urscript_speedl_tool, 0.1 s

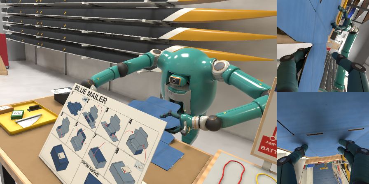R -102 444 822, 56 73 -39, 63 -7 77, 80, tips 0 -49 145, 12 49 146, -12 48 147. L 175 409 854, -84 29 47, -39 -91 -13, 51, tips 0 33 145, 12 -34 147, -12 -34 146. Base. Camera 465, 3 29 96, 99 -10 0

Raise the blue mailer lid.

speedl(in_tool([0.000, 0.000, 0.000, 0.00, 0.00, 0.00]), a=5) # right
rq_move(93) # right
set_thumb([0.000, 0.000, 0.000]) # right
set_index([0.000, 0.000, 0.000]) # right
set_middle([0.000, 0.000, 0.000]) # right
speedl(in_tool([0.055, 0.101, -0.003, 0.16, 0.12, -1.20]), a=5) # left
rq_move(158) # left
set_thumb([0.000, 0.000, 0.000]) # left
set_index([0.000, 0.000, 0.000]) # left
set_middle([0.000, 0.000, 0.000]) # left
set_base([0.000, 0.000, 0.00])
